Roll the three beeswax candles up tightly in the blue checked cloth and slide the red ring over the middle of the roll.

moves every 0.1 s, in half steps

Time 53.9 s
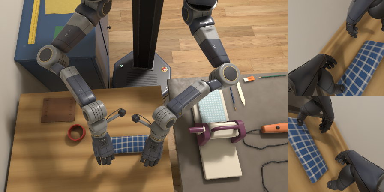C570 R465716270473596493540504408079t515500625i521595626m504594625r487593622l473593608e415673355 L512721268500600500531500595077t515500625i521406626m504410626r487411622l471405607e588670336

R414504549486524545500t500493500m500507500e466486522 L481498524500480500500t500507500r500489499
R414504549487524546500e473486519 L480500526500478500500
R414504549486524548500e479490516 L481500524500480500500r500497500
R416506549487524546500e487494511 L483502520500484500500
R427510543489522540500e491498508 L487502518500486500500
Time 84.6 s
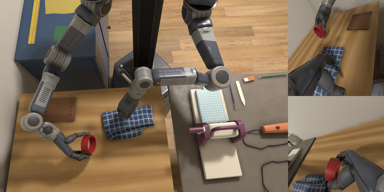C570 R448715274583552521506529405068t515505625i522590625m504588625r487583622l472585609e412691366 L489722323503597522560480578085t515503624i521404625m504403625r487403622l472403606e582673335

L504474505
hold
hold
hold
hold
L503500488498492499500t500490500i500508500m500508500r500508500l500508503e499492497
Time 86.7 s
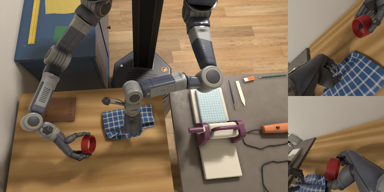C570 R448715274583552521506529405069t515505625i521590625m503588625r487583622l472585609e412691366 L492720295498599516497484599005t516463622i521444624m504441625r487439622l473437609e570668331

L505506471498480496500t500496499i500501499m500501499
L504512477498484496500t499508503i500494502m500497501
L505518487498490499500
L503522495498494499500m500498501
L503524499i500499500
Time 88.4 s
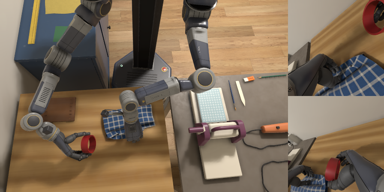C570 R448715274583552521506529405069t514505624i521590625m504588625r487583622l472585609e412691366 L493732289498599513483486598012t515467625i521440625m504440625r487439622l473437609e565673332

Rt502518499i500488500 L501502505t500508500i500490501m500491500r500492500l500492500
L501502510497500501500t500516500i500479500m500480500r501487500l499486500
L501502510t500523500i500467499m501474500r501482500l499479500
L502504508498500499500t500519500i500469498m501474499l500484500
L503504506498500499500i500473497m501479498r500488500l501491500
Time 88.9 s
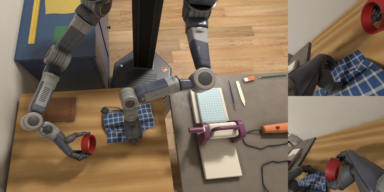C570 R448715274583552521506529405069t515505624i521589625m504588625r487583622l472585609e412691366 L492731291498599511484489598061t515489625i521412624m505414624r488421622l472415610e566673332

L503506506498500499500t500507499i500482497m500486498r499491500l501497500e498498499
L503504506t500502500i500490499m500492500l500497500e498496499
L500504507500500500500i500497500m500497501
L501502510497500501500t500496500i500506502m499497502r500501500l500500499
L501502510t501488499i500515503m499503502r500501500l500501500
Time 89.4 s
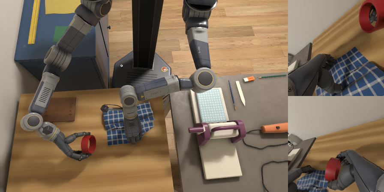C570 R448715274583552521506529405069t515505624i521589625m504588625r487583622l472585609e412691366 L492731292499600508484492598073t515491625i521402623m504404624r487414622l473413609e566672332

L501504510500500500500t502477498i500521503m500509502
L501504510500500500500t502470494i500522501m500513501
L500504512500500500500t499510500i500503500m500508501r500499500l500499500
L500504512500500500500m500504501
L500504512500500500500i500491500
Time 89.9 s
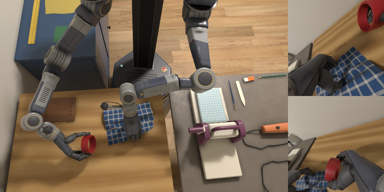C570 R448715274583552521506529405069t515505624i521589625m504588625r487583622l472585609e412691366 L492731294499600506484494598051t515483624i521418625m504414625r487414622l472411609e566672332

L501504510i500494500
L501504510t500505500i500498500
L501504510i500501500
hold
L502504508t501503500m499501500
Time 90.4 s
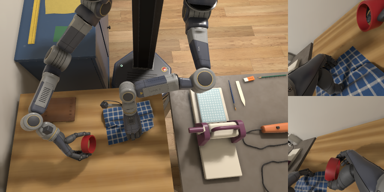C570 R448715274583552521506529405069t515505624i521589625m504588625r487583622l472585609e412691366 L492731295499600506483494598062t515492624i521414625m504414625r487414622l472411609e566673332

hold
hold
Lt500502501
Rt502517499i499489500
Lm500500501
Lt500501500
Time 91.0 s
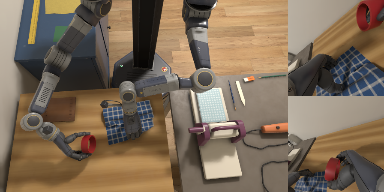C570 R448715274583552521506529405069t515505624i521589625m504588625r487583622l472585609e412691366 L492731295499600506484494598064t515493625i521414625m504415625r487414622l472411609e566673332

Rm500494500
hold
Rt501516500i499490500 L501500503m501499500
Rt500515500 L502484501t500501499
L502464501t500500499
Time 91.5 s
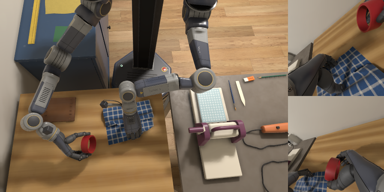C570 R448715274583552521506529405069t516505624i521589625m504588625r487583622l472585609e412691366 L492730296499600506484494598064t515493625i521414625m504414625r487414622l472411609e566672332

Rt500516499 L503450502500502500500e503474495
Rt500519499i500489500 L504450509502508501500t500499500e512472495
Ri500488500 L503468527503518502500m499500500e522484499
Ri500489500 L501486547505526503500
Rt501517499 L502496557507532504500
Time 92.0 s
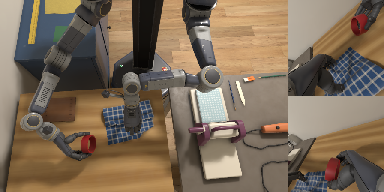C570 R448715274583552521506529405069t515505624i521589625m504588625r487583622l472585609e412691366 L492721301499600509496491600063t515493624i521414625m504414625r487414622l472411609e571668331

L500498560507536504500
L500498560508536502500
Rt501516500i499490500 L500496560508534502500e529502505
Rt501515500 L500498560507534504500e527502506
L499498562507536504500e524506507
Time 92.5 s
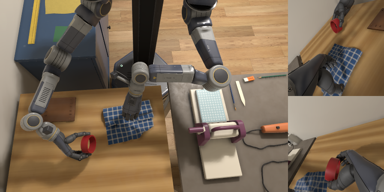C570 R448715274583552521506529405069t515505624i521589625m504588625r487583622l472585609e412691366 L492720319500599516533485593063t515493624i521414625m504414625r487414622l472411609e579669333

L499498562509536505500e521508508
Rt500517499m501494499 L500498560510534503500
L501500554508532502500
L502506545505526503500
L499520525503516502500
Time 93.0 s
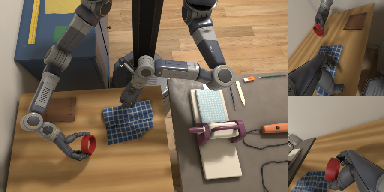C570 R448715274583552521506529405069t515505624i521589625m504588625r487583622l472585609e412691366 L491721334503597522559480578063t515493624i521414625m504414625r487414622l472411609e584672335

L503530502
Rt501515500 L508522475e511504504
L513508454
L515502446
L516502445m500497501
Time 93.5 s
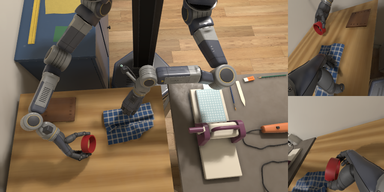C570 R448715274583552521506529405069t515505624i521589625m504588625r487583622l472585609e412691366 L493725325503597522560480578062t515493624i521414625m504416625r487414622l472411609e587673336

L516504445m500497501
L516502445e506496501
Rt500517500 L516502445e504494500
L516504445m500496501e498498499
L516504445r500499500e498500499
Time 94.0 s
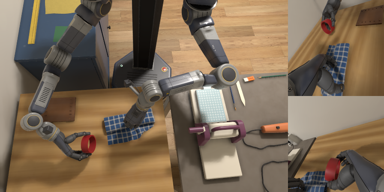C570 R448715274583552521506529405069t515505625i521589625m504588625r487583622l472585609e412691366 L497725308503597522560481578062t515493624i521414625m505416625r487414622l472411609e588672336

Rt501519499i500489500 L515502446e497498498
Rt501521499i500488500m500493499 L516498449m499496501e495496497
Ri500487500 L512492459m499496501e493494496
L503480495m499499500
L493472535m500501500
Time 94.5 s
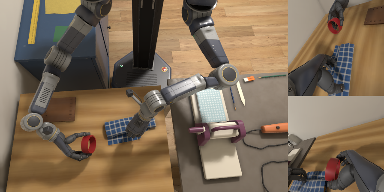C570 R448715274583552521506529405068t515505625i521589625m504588625r487583622l472585609e412691366 L499722300503597523560480578064t515493624i521414625m504412625r488413622l472411609e588671336

L486480564
L484492576e500498500
L487500566m500501500e500498500
L492500546
L497500526
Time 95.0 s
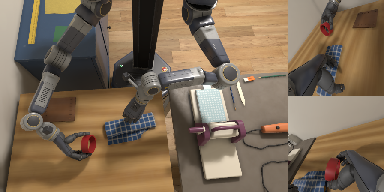C570 R448715274583552521506529405068t515505625i521589625m504588625r487583622l472585609e412691366 L495720316503597522560480578063t515493624i521414625m504414625r488413622l472411609e588670336

hold
hold
hold
hold
L500510516
L499520525
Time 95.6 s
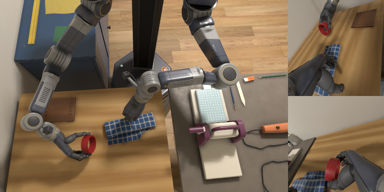C570 R448715274583552521506529405068t515505625i521589625m504588625r487583622l472585609e412691366 L495722318503597523560480578063t515493624i521414625m504414626r488413622l472411609e588671336

L502520504
L508516475
L512508456
L516502449e503496499
L515502446500500500500e501494498
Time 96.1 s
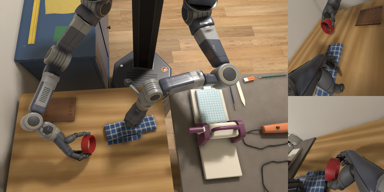C570 R448715274583552521506529405068t515505625i521589625m504588625r487583622l472585609e412691366 L497724309503597522560481578062t515493624i521414625m504416625r488413622l472411609e589672336

L515504446m500497501e498498499
L516504449e492502498
L516502449e490502497
L515502446m499497501e489498496
L515504446m499496501e487498495
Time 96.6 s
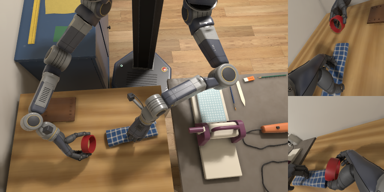C570 R448715274583552521506529405068t515505625i521589625m504588625r487583622l472585609e412691366 L501724294503597522560480578063t515493624i521414625m504415625r488413622l472411609e587671336

L514502448e487496495
Rt502520499i499488500 L513502450
L514496452
L511488460
L507472476
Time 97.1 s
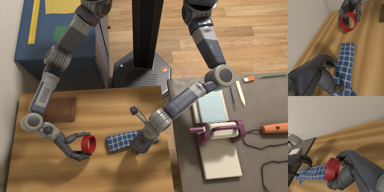C570 R448715274583552521506529405069t515505625i521589625m504588625r487583622l472585609e412691366 L504723281503597523560480578064t515493624i521414625m504412626r488413622l472411609e583670334

L502464492m500502499
L502474501
Lm500502500
hold
hold
hold
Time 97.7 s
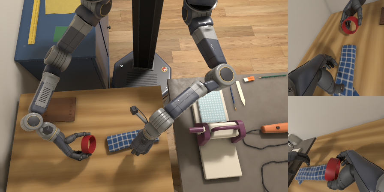C570 R448715274583552521506529405069t515505625i521589625m504588625r487583622l472585609e412691366 L504719280503597522560480578063t515493624i521414625m504414626r488413622l472411609e583668334

L492500502496490500500t500504500i500496500m500496500r500496500l500497499
L485500503494478499500t500512500i500488500m500487500r500488500l500490496
L480500502492472498500t500514500i500487500m500486500r500487500l500489495
L478502501489470498500t500510500e479488492
L476502502489468498500i500496500r500496500e473486491
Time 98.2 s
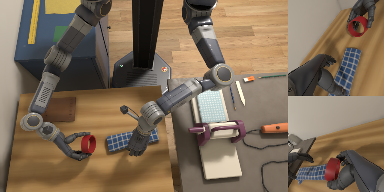C570 R448715274583552521506529405069t515505625i521589625m504588625r487583622l472585609e412691366 L498719280500599516540485590091t515507624i521401625m504400626r488400622l472401605e580666333

L476500502489466498500l500500501e470488492
L476502502490468497500e467488493
L476502502490468497500l500500501e460492493
Rt500520499 L477500503490468497500
L477502503489468498500
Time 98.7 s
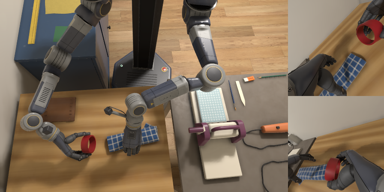C570 R448715274583552521506529405069t515505625i521589625m504588625r487583622l472585609e412691366 L491720280499600506510494599092t515507624i521400626m504400626r487399622l472401605e571663331

L476504502489466498500
L476506502490468497500l500501501
L485522503494478499500
L494538503496490500500l500499500
L499542502498496499500e485516503
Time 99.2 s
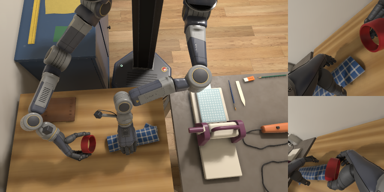C570 R448715274583552521506529405068t515505625i521589625m504588625r487583622l472585609e412691366 L487727280500600500489500599092t515507624i521400626m504400626r487399622l472401605e560666331

L502536501
L502528501
L501522503
L501512503
L502504504
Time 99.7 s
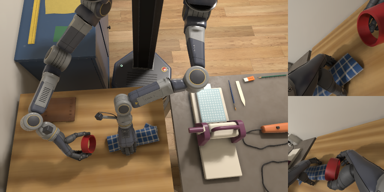C570 R448715274583552521506529405068t515505625i521589625m504588625r487583622l472585609e412691366 L487732280501600499489501599092t515507624i521400626m504400625r487399622l472400605e558669331

hold
hold
Lt500496500i500504500m500504500r500504500l500504502
Lt500488500i500512500m500512500r500511500l500510504
Lr500511500l500510504
Lt500489500i500510500m500513501r500511500l500510502
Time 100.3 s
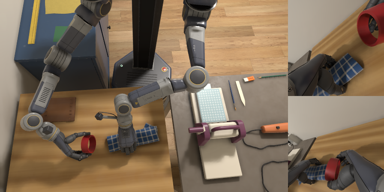C570 R448715274583552521506529405068t515505625i521589625m504588625r487583622l472585609e412691366 L487732280501600499489501599073t515498624i521411626m504409625r488410622l472410609e558669331

Lt500488500i500511500m500512500r500511500l500513501
Lt500487500i500511500m500512500r500512500l500512500
Lt500493500i500511500m500512500r500512500l500511500
Lt500499500i500498500m500512500r500512500l500511500
Lt500499500m500512500r500500499l500511500
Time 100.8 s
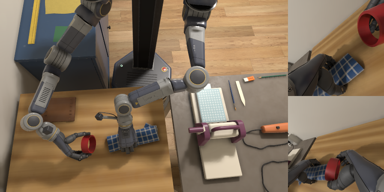C570 R448715274583552521506529405068t515505625i521589625m504588625r487583622l472585609e412691366 L487732279501600499489501599067t516500624i521416626m503419626r487421623l472429609e558669331

Lm501513500l500505500
Lt499497501m501510500l500505500
Lt499488501i500504500m501503499r500501500l500489500
Lt499486501i500505500r500501500
Lt499485500i500505500m500503498
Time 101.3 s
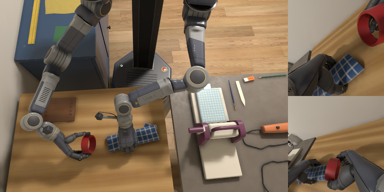C570 R448715274583552521506529405068t515505625i521589625m504588625r487583622l472585609e412691366 L487732280501600499489501599066t516499624i521416626m504418626r487420621l472422610e558669331

Lt499486500i500503500r500501500
Lt499485500i500503500m500506499
Lt499484500i500505500m501507499
Lt499482500
Lt499481500i500506500m501508499r500502500
Lt500480500
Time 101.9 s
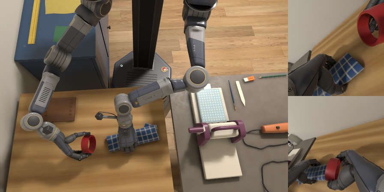C570 R448715274583552521506529405068t515505625i521589625m504588625r487583622l472585609e412691366 L487732280501600499489501599065t516497624i521416626m504418625r487420621l472420609e558669331

Lt500479500i500507500
Lt500479499i500508500m500509499l500501500
Lt500478499
Lt500477498i500509499
Lt500476498i500510499m500510498r501503500
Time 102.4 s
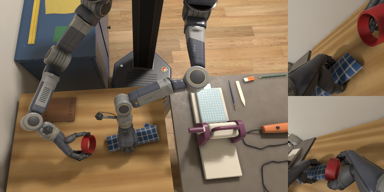C570 R448715274583552521506529405068t515505625i521589625m504588625r487583622l472585609e412691366 L487732280501600499489501599062t516495625i521416626m504418625r487419622l472421609e558669331

Lt500474497i500511499m501511498l500501500
Lt500473497i500512499m501512498
Lt500472497i500513499l500502500
Lt500471496i500514498m500513498
Lt500470496i500515499
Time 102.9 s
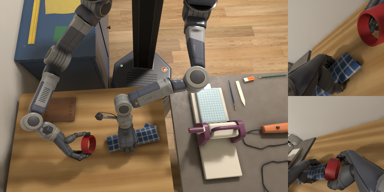C570 R448715274583552521506529405068t515505625i521589625m504588625r487583622l472585609e412691366 L487732280501600499489501599059t517493624i521417625m504420625r488419622l472422609e558669331

Lt500468495i499515498m500513498l500502500
Lt500467495i499516499m501513498r500504499l500503500
Lt501465494i500517498l500504500
Lt501464493i500518498m500510498r500504500l501503500
Lt501472492i500517497m500514497r500503500l500502500
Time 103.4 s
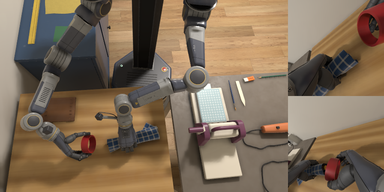C570 R448715274583552521506529405068t515505625i521589625m504588625r487583622l472585609e412691366 L487732279501600500489501599023t517467621i521429624m504430624r488423621l472424609e558669331

Lt501483494i500516497m500514498r500503500l500502500
Lt501488496i500514497m500512498r500503500
Lt501487496i500514497m500512498r500503500l500502500
Lt501485495i499513497m500511497r500503500l500502500
Li499513497m501511497r500503500
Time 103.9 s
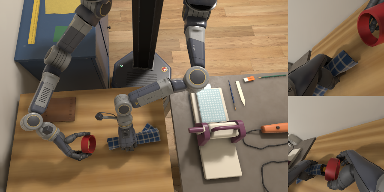C570 R448715274583552521506529405068t515505625i521589625m504588625r487583622l472585609e412691366 L487732279501600499489501599010t516462620i521436624m504439625r488428621l472426609e558669331

Lt502483493i499514496m501511496r500503500l500502500
Lr500503500
Lt502483494r500503500l500502500
Li500513497m500510497
R506500501499496502500 L501498505501500505500t502484494r500503500
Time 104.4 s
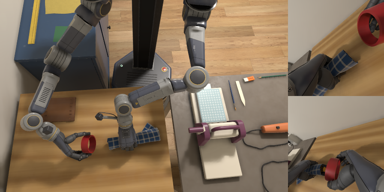C570 R448715274583552521506529405068t515505625i521589625m504588625r487583622l472585609e412691366 L487732279501600499489501599009t516463620i520437624m504440625r488433621l472428609e558669331

R514504499500490504500 L504488505499500513500t501484494i500512497l500502500
R521506496499486506500 L507478504496500519500t501485495
R521506496498484508500 L510470503495500520500t501486496i500510497r500502500
R520504498498486508500 L511468504494500522500t501488497i500509498m501508497e547498502
R519504499498486508500 L511470504494500522500t501489497e546498504
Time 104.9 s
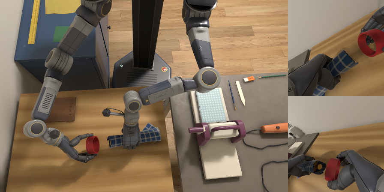C570 R452717273577557530516529406068t515505625i521589625m504588625r487583622l472585609e416687360 L488727280484599496488502599009t516464621i521438624m504442625r488435621l472428609e569669331

R513502501497490505500 L508476502497500517500t501489497i499508498m500507497
R506500501 L503488502499500509500t501490498i499507499
Lt500491498i500506499m500506498
R501498503500500500500 L501498503t500492498i500506499
Ll500501500
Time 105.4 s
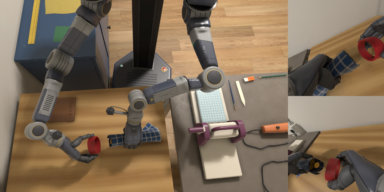C570 R454718273574558533520528406068t515505625i521589625m504588625r487583622l472585609e418685358 L488724280476597495488502599012t516467622i521438624m504442626r488435621l472429609e574670332

Lt500493499i500505499
Lm500505498
Lt500493499i500504499
Lt501493499
hold
Lt501494499i500503500
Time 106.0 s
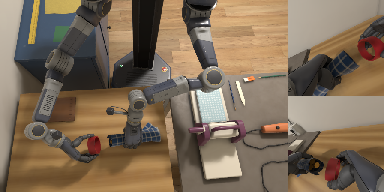C570 R454718273574559533520528406068t515505625i521589625m504588625r487583622l472585609e418685358 L488724280476597495488502599014t516469623i521438624m504442626r488435621l472430609e574670332

R512496507500502500500 Lt500495499
R528496512500504500500 Li500503500
R537496517502506501500 Lt500496499m500504498
R538494518502506501500 Lt500497500i500502500
R538496515 Lt500497500i500501500
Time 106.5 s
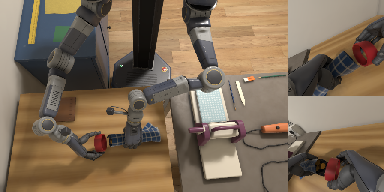C570 R462717276575559531516529406068t515505625i521589625m504588625r487583622l472585609e416690362 L488724280476597495488502599016t515471624i521438625m504442626r488435621l472430609e574670332

R535500511e501508505 Lt500497500
R531496506499498502500e503500499 Lt500497500m501504499r499500500
R526490503499496502500e505494491 Lt500498500i500501500
R524484502498494503500
R521482500499492506500 Lt500498500
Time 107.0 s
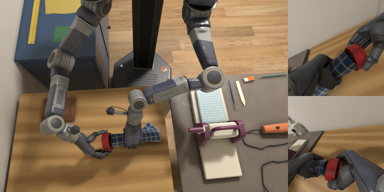C570 R468716276573560532518529406068t515505625i521589625m504588625r487583622l472585609e417691362 L488724280476597495488502599017t515472624i521437625m504442627r487435621l472430609e574670332

R520484502498490511500 Li500501500
R520484502496490514500
R520486502495490520500
R520490502496490528500
R520492505495492532500
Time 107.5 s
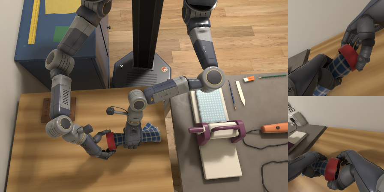C570 R473713277556574537521530407068t515505625i521589625m504588625r487583622l472585609e418684357 L488724280476597495488502599018t515473625i521437625m504443627r487435621l472430609e574670332

R520494505494496534500
R519496507494500534500 Lt500498500
R521498508494500534500
R524500507495500529500e509470484
R525502505495500520500
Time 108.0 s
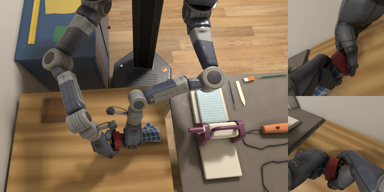C570 R478713277531589533513530406068t515505625i521589625m504588625r487583622l472585609e420677353 L488724280476597495488502599019t515474625i521437625m504443627r487435621l472430609e574670332

R518500506497500512500
hold
Rt501521499i500488500r500499500l500499500
hold
hold
L502498501i500499500m500502499r500499500
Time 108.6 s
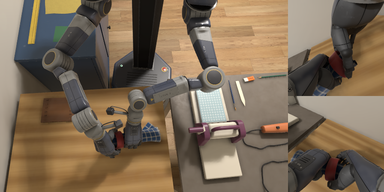C570 R479713278528590533512531406068t515505625i521589625m504588625r487582622l472584609e421675352 L488724280476597495488502599019t515474625i521437625m504443627r487435621l472430609e574670332

Lt500505500i500492501m499492500r500492501l500496501
Lt500516500i500480501m499476500r501487501l500484501
Lt500522500i500476500m500472499r501481501l500481499
R502498501 Li500481499m500480499l501486498
L501500503t501510499m501488498r500488499l501493498
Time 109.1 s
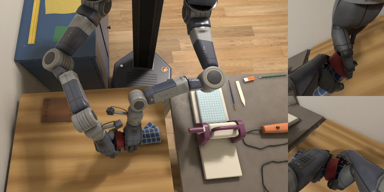C570 R479714278528590533512531406068t514505625i521589625m504588625r487582622l472584609e421675352 L488724280476597495488502599063t514493625i521413626m504416626r488416623l473412610e574670332

Lt501503499
hold
R501498503
hold
L503498502
hold
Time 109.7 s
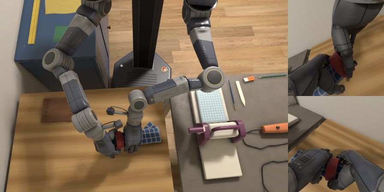C570 R479714278528590533512531406068t514505625i521589625m504588625r487582622l472584609e421675352 L489724280476597495488502599071t515496624i521410625m504410625r488410622l473409609e574670332

Ll499499500
hold
L501500503
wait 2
L503498502
hold
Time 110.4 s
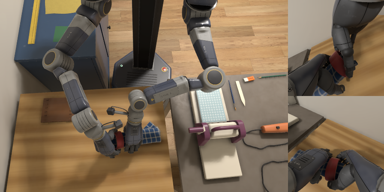C570 R479714278528590533512531406068t514505625i521589625m504588625r487582622l472584609e421676352 L489725280476597495488502599071t515496624i521410625m504410625r488410622l472408608e574670332

hold
L505500503
L517504507
L529508510
L537510512
